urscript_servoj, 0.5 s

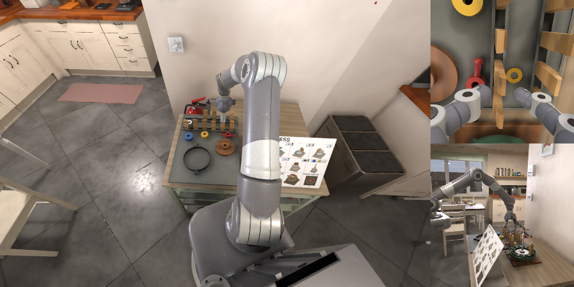R joints 26 51 17 83 -33 52 7, 695 -171 143, 7 -3 -100, 92 -39 7, 26, tips 0 -26 176, 30 124 158, 0 23 178, -30 125 157. Torso joints 829. Base. Camera 8 132 908, 55 -20 -81, -34 -94 0
servoj([0.4526, 0.8891, 0.2930, 1.4438, -0.5786, 0.9132, 0.1218])
rq_move(212)
set_thumb([0.000, -0.026, 0.176])
set_index([0.030, 0.124, 0.158])
set_middle([0.000, 0.023, 0.178])
set_ring([-0.030, 0.125, 0.157])
set_torso([0.829])
set_base([0.000, 0.000, 0.0000])

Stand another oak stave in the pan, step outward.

servoj([0.4369, 0.9775, 0.2690, 1.4281, -0.5725, 0.8282, 0.1597])
rq_move(216)
set_thumb([0.000, -0.025, 0.176])
set_middle([0.000, 0.022, 0.178])
set_base([0.000, 0.000, -0.0004])
